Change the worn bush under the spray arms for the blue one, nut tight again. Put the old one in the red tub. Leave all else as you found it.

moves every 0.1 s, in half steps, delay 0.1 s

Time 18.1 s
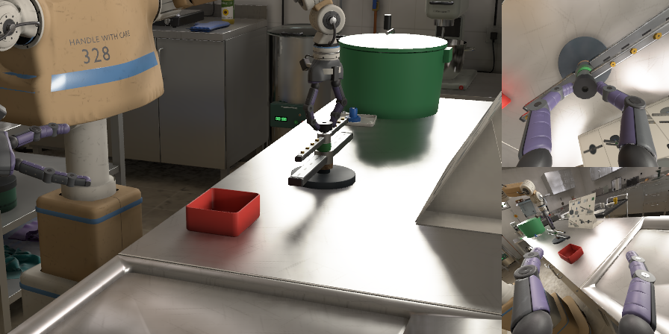C516 R427583572589514544537534414126t500426646i500574647e343564592 L541605712500600500575500566030t500523646i500476646e510520756

L496494504500388500500e497500492
L497494503499386499500
L496494501499386499500e497496494
L497494503499386501500e497498492
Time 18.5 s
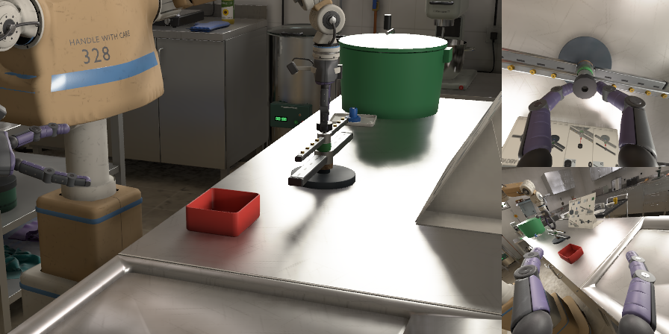C516 R426583572589514544537534414126t500426646i500574647e343564592 L541605712501600500494500600030t500523646i500476646e510520756

L496494501499384501500e497498492
L496494501500384500500e498504493
L497494503500386500500e498502493
L497494503500410500500
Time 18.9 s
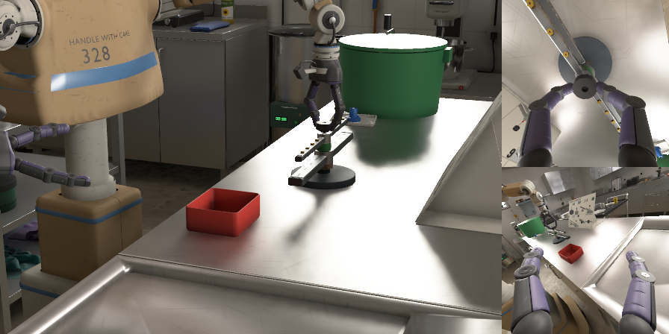C516 R426583572589514544537534414126t500426646i500574647e343564592 L541605712500600500430500572030t500523646i500476646e510520756

L497494503500452500500e497498494
hold
hold
hold
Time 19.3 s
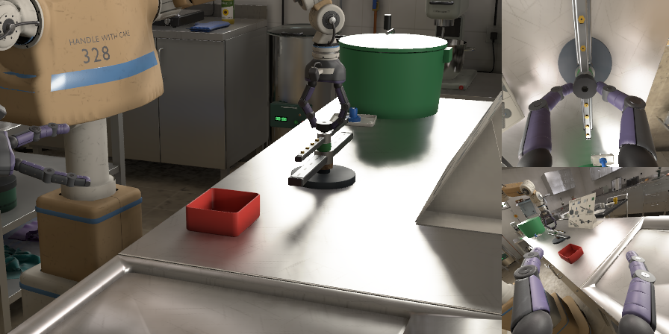C516 R426583572589514544537534413126t500426646i500574647e343564592 L540604712500600500407500538030t500523646i500476646e510520756

Lt500489497i500517495
L499496501t500499500i500501500
L499498501t500502500i500498500
L497500503500506500500t500503500i500496500
L497500503500544500500t500507499i500493499
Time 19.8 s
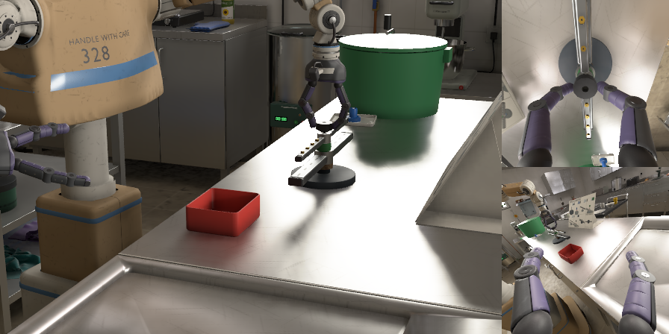C516 R426582572589514544537534414126t500426646i500574647e343564592 L541604712500600500408500538035t500526646i500474647e510520755

L499500504500586500500t500507500i500493500
L497500506500608500500i500496500
L499498504500612500500t500501500
L499498504500614500500
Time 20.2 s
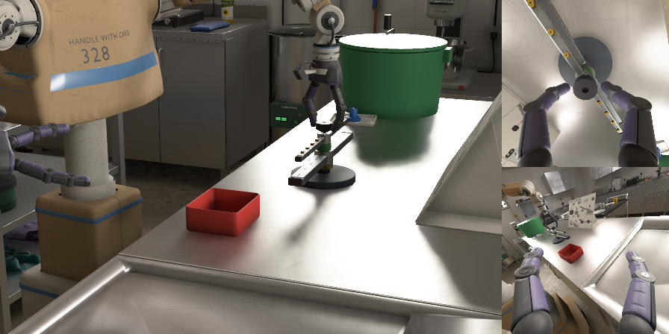C516 R426583572589514544537534413126t500426646i500574647e343564592 L540605712500600500445500584048t500533646i500468646e510518755

L499498504500614500500e497498494
L499496504500614500500
L499498504500614500500e501508496
L497498503500614500500
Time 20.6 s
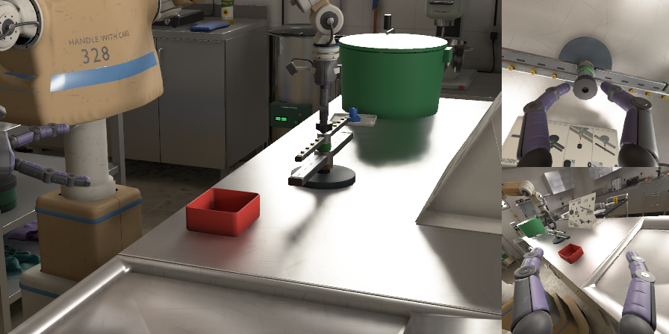C516 R426583572589514544537534414126t500426646i500574647e343564592 L541605712501600500522499598048t500532646i500468646e509516755

L497500503500616500500e500506494
L497496503500616500500e500504494
L499498504500612500500
L499498504500614500500e500504492
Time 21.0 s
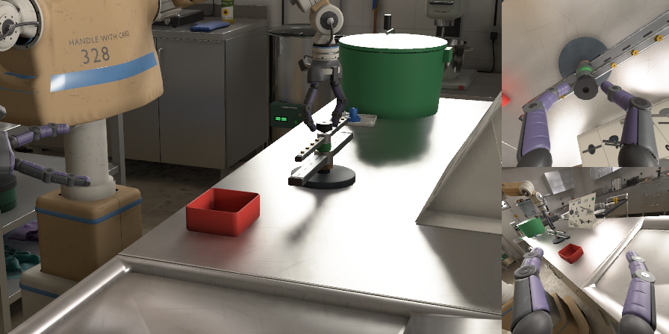C516 R426582572589514544537534414126t500426646i500574647e343564592 L540605712500600500586500551048t500532646i500468646e509517755

L499498504500614500500
L499498504500614500500e498502493
L497496503500612500500e498504493
L497498503500612500500
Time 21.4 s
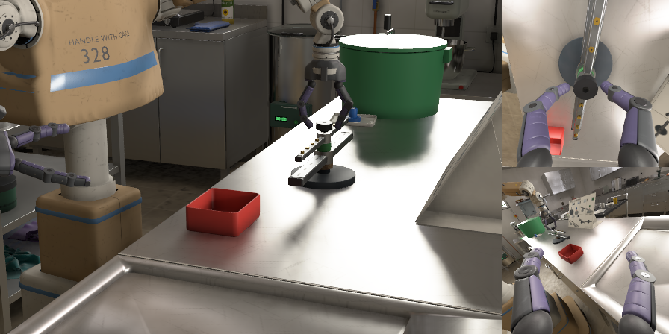C516 R426582572589514544537534413126t500426646i500574647e343564592 L540605712500600500596500473048t500532646i500468646e509516755

L499498504500614500500e500504494
L500498503500614500500e501508496
L499498504500614500500
L500498503499616499500e499502496
